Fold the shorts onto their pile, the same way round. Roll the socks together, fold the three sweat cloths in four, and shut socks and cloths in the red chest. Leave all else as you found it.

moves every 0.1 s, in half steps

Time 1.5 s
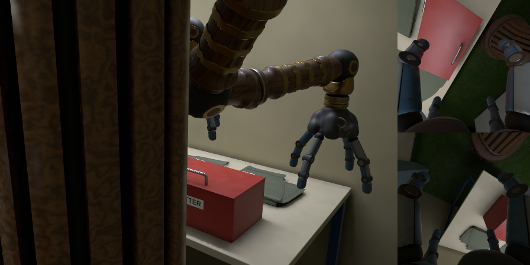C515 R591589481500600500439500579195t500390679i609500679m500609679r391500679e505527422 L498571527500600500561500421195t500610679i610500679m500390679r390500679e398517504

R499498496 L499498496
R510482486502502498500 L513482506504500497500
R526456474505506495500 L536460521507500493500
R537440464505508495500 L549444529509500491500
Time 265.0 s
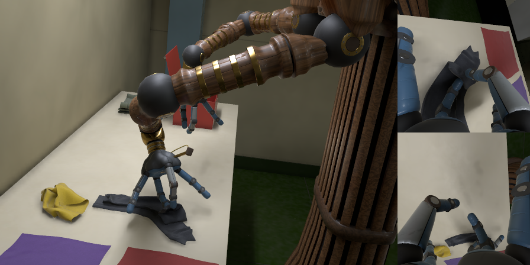C521 R500645640500600499535499406035t500473679i643500660m500527679r357500661e558547723 L492675542533573440536432436020t500521679i639500664m500481677r364500665e483573493

L491474518518500509500t500504500i507500494m500493501r490500492
Lm500499501e496488494
hold
hold
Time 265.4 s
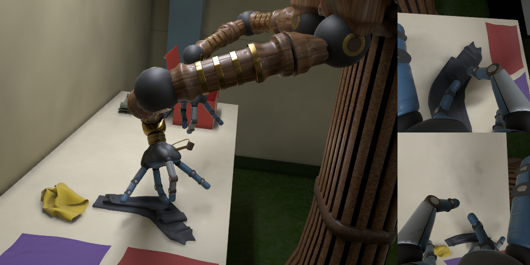C521 R500645640500600499535499406035t500473679i643500660m500527679r357500661e558547723 L490672545529579446538438431031t500525679i645500658m500475679r354500657e482570490

hold
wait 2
L501500496
hold
hold
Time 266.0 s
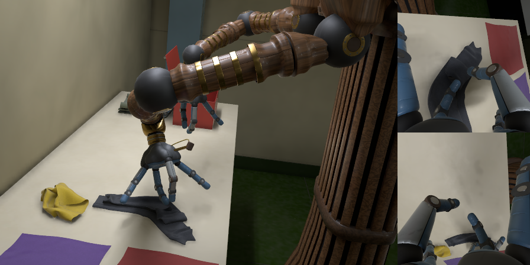C521 R500645640500600499535499406035t500473679i643500660m500527679r357500661e558547723 L490672545530579446538438431030t500525679i646500658m500475679r354500657e482570490

hold
L505486493511500504500t500505500m500495500
L509476488520500510500
L508472484521500512500
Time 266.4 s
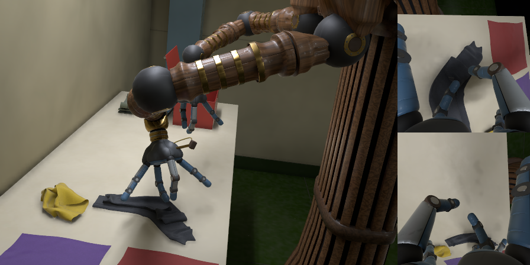C521 R500645640500600499535499406035t500473679i643500660m500527679r357500661e558547723 L491669544525585453541447426038t500529679i646500658m500472679r354500657e482568483

L508474484521500512500
L508474486522500511500
L508476484522500511500
L519490469522500511500
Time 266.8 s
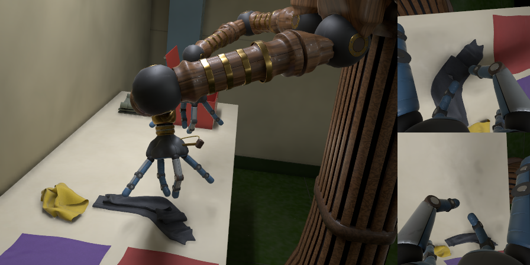C521 R500645640500600499535499406035t500473679i643500660m500527679r357500661e558547723 L492664541517593468545464418040t500530679i646500658m500471679r354500657e484564467

L527504452522500511500e532492407
L530510445522498511500
L530510445524498511500
L532510446524500511500
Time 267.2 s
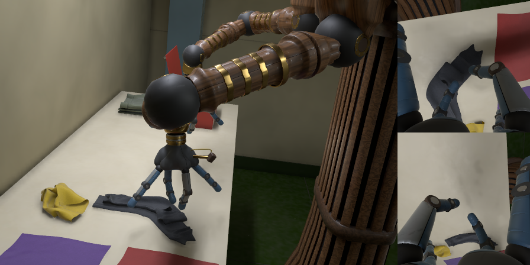C521 R500645640500600499535499406035t500473679i643500660m500527679r357500661e558547723 L498667530509598484548482414040t500530679i646500658m500470679r354500657e493563445

L529510447521500512500
L529510447521500512500
L528508451520500510500
L520504469512500507500e546494447
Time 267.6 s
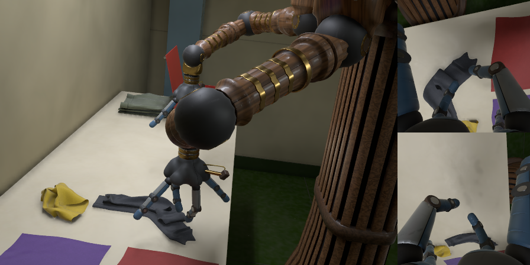C521 R500645640500600499535499406035t500473679i643500660m500527679r357500661e558547723 L504669519500600499548499412040t500530679i646500658m500470679r354500657e509563424

L508502490e512496485
Le497498501
hold
hold
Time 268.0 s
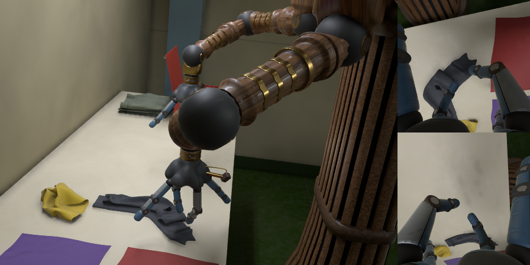C521 R500645640500600499535499406035t500473679i643500660m500527679r357500661e558547723 L504669519500600500548500412040t500530679i646500658m500470679r354500657e511562422

hold
hold
L503498499
L502498501
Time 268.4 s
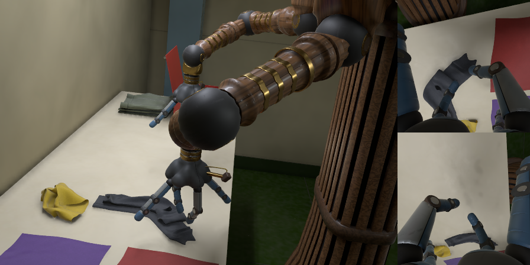C521 R500645640500600499535500406035t500473679i643500660m500527679r357500661e558547723 L504669519500600500548500412040t500530679i646500658m500470679r354500657e511562422

hold
hold
hold
L504518501t500501500m500499500
L502538505
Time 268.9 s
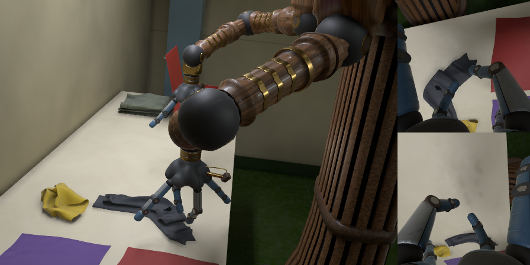C521 R500645640500600499535500406035t500473679i643500660m500527679r357500661e558547723 L504671520500600500548500412040t500530679i646500658m500470679r354500657e511563423

L502546507
L502544507
L500534504
L502526501
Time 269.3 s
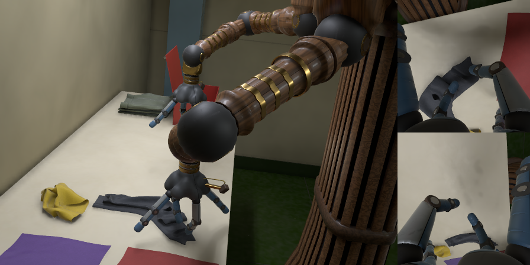C521 R500645640500600499535500406035t500473679i643500660m500527679r357500661e558547723 L504680521500600499548500412041t500531679i646500658m500470679r354500657e511570426

L503524499
L503522499
L501512498
hold
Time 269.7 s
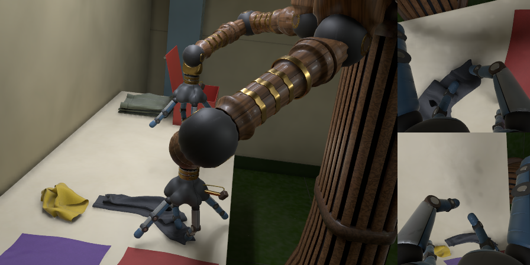C521 R500645640500600499535500406035t500473679i643500660m500527679r357500661e558547723 L504685521500600499548500412041t500531679i646500658m500470679r354500657e512572427

hold
hold
L501500503t500495500m500505500
L499500504
L498498506
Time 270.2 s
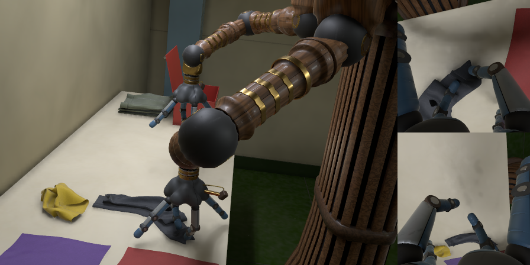C521 R500645640500600499535500406035t500473679i643500660m500527679r357500661e558547723 L504685522500600500548500412035t500527679i646500658m500473679r354500657e511573427

L498498506t500495500m500505500
L498500506m500505500
L498500506t500495500
L498498506t500495500m500505500
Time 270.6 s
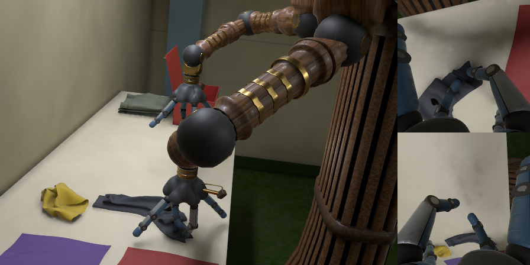C521 R500645640500600499535500406035t500473679i643500660m500527679r357500661e558547723 L503685523500600500548500412024t500522679i646500658m500478679r354500657e511573428

L498498506t500495500m500504500
L498500506t500495500m500505500
L499500504t500495500m500505500
L499500504t500495500m500505500
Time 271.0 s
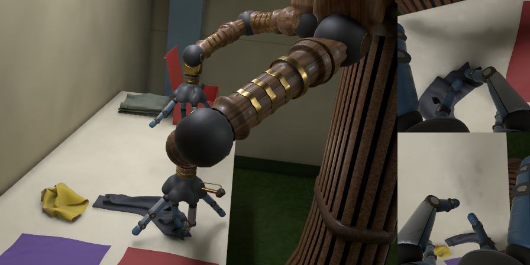C521 R500645640500600499535500406035t500473679i643500660m500527679r357500661e558547723 L502685525500600500548500412013t500516679i646500658m500483679r354500657e510574429

L499500504t500495500m500505500
Lt500495500m500505500
L502498501t500495500m500505500
Lt500495500m500505500
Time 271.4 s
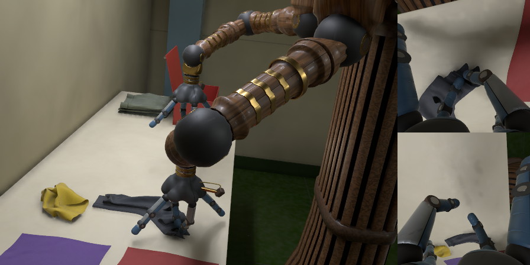C521 R500645640500600499535500406035t500473679i643500660m500527679r357500661e558547723 L502684525500600500548500412003t500511679i646500658m500488679r354500657e509574430

Lt500494500m500506500
Lt500493499m500508501
Lm500508500
Lt500486492i497500503m500518490r503500503
